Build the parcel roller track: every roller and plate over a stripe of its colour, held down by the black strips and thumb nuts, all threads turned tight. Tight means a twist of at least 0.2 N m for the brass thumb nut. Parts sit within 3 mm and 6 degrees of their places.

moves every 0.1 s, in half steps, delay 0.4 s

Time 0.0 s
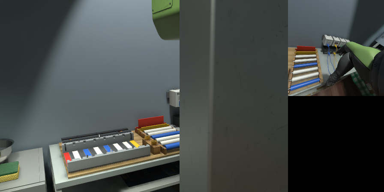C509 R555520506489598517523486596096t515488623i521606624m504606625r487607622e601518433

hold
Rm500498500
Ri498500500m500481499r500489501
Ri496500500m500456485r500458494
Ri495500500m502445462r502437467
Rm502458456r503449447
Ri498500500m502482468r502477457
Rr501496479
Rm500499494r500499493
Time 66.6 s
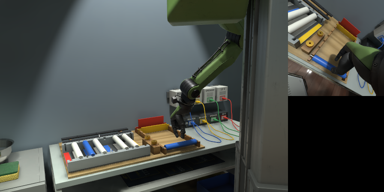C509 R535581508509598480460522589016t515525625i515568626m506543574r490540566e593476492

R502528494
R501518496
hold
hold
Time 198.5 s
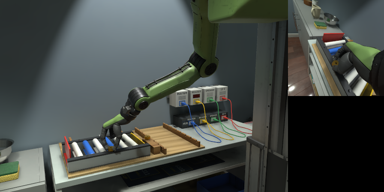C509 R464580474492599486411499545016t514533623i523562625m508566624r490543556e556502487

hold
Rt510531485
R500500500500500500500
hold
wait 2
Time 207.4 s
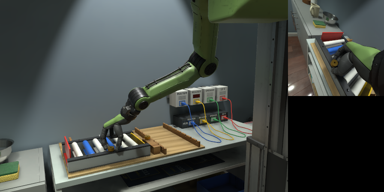C509 R465581475493599487411500546030t514525624i524570625m506569625r490540563e555502487

hold
R500496500
R500490500
R501482498503500499500
R499470497506500496500
R499466497508500496500
R501470498505500498500
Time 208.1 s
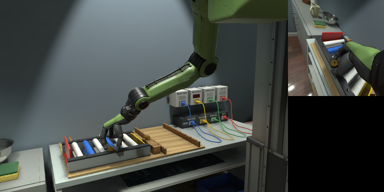C509 R465580475493599487411500546033t515523624i524570625m506570625r490540566e555502488

R501480498503500497500
R501490498503500499500
hold
hold
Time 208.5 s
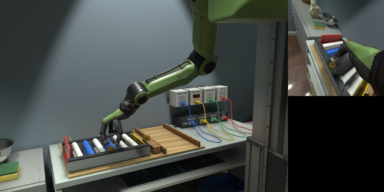C509 R465575475495599491411500546033t514523624i524570625m506570625r490540566e555500490

hold
hold
R502502501
hold
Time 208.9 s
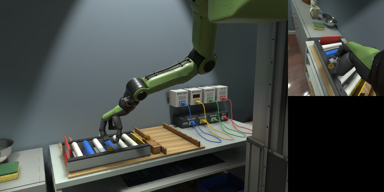C509 R465572475496600492411500546033t514523624i524570625m506570625r490540566e555499491

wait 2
Ri500502500
Rt501493501i499510502m499494497
Rt500481502i496522502m499481480
Rt501473500i495526500m499474461
Rt500473497i494523497m500481456
Rt500482497i494514497m501493471
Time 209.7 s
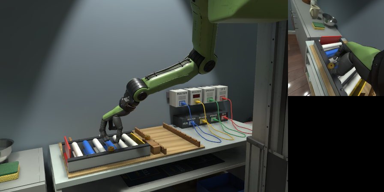C509 R465572475496600492411500546033t515522624i524571625m506570625r490540566e555499491

Ri496507498m501498489
Rm501500496
hold
R505500504500502500500t500511501i500493501m500501498
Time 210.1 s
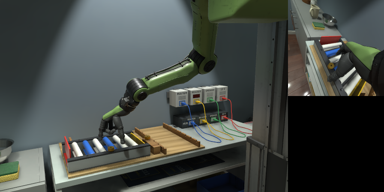C509 R465572475496600492411500546063t515494624i518601625m505543582r490540566e555499491

R514502514499508497500t500516501i500484501
R528504529499514496500t500515501i500484501
R543504547500522494500t500512500i500487500
R555506562501530492500t500513500i500487500
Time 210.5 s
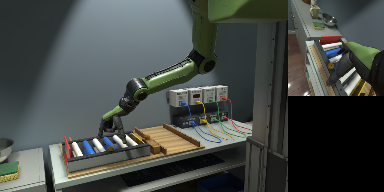C509 R465572475496600492412500547071t515488623i515605624m506543575r490540566e555499491

R561506568501536492500t500513500i500487500
R563506569503538492500t500512500i500489500
R561504568505538493500t501506500i501494500m500500499
R559504567506538496500t500498500i500498500m500500501
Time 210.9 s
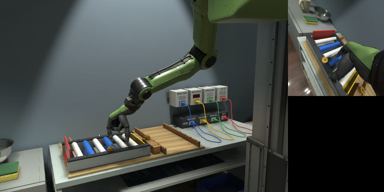C509 R472573483499600492419504558043t515507624i515586625m506544574r490540566e557495495

R558506565505538498500t500502500i500499500m500500501
R555506562507538498500t501511498i501488498m500500499r500500499
R548504557508536501500t500502500i500499500m500500499r500500501
R537502545506528502500t499500500
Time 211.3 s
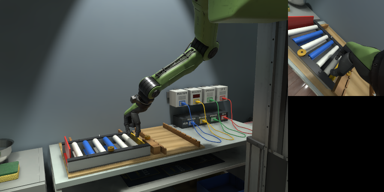C509 R488574500502600494441506581025t515519625i516574625m506544574r490540566e561485504

R527502531504520501500t499496501m500500501r500500501
R515500518504512501500
R506500506
hold
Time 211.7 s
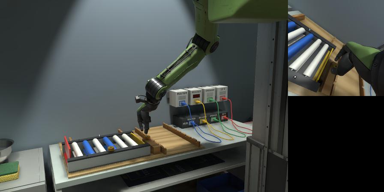C509 R497575512501600498462502593018t516523624i516569625m506543573r490540566e562481507

hold
hold
hold
R499508502500506500500
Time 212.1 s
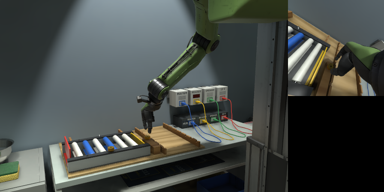C509 R500576515500600500469500595022t515521625i515572625m506543574r490540566e563479508

R499518504500512500500
R499530502500520500500
R500534500500526500500
R501528498500522500500
R500518500501514498500
hold
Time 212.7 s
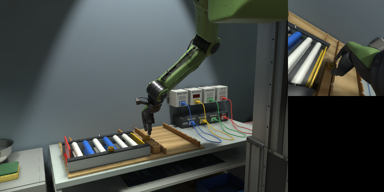C509 R500578516500600500475500597022t515521625i515572625m506543574r490540566e563482506

hold
hold
R500502500499502502500t500507500i499496500
R501504498499504502500
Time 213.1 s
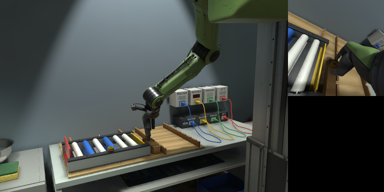C509 R500584515500600500489500599022t515521625i515572625m506543574r490540566e561490499

Rt500507500i500495500
R500502500t500506500i500495500
Rt500505500i500495500
Rt500505500i500495500
Rt500502499i500497499
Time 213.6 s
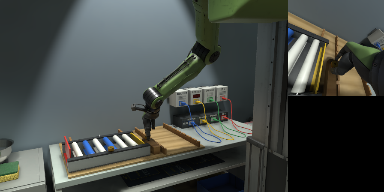C509 R500584515500600500490500600016t515525625i515570625m506543574r490540566e561491499

R500498500t500507498i501493498m500500498r500500498
R500494500500496500500t501511496i502489496m500500497r500500497
R498488499500492500500t501513496i502488497m500500497r500500497
R494480500500486500500m500500497r500500497
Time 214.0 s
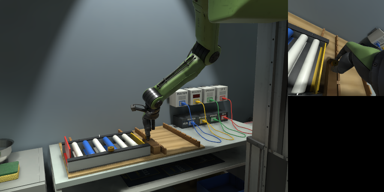C509 R500585516500600500491500600010t515530625i515566626m506543574r490540566e561491499

R482470502502480501500m500500497r500500497
R463468504504478499500m500500497r500500497
R439470504504478499500m500500497r500500497
R416476504506484502500
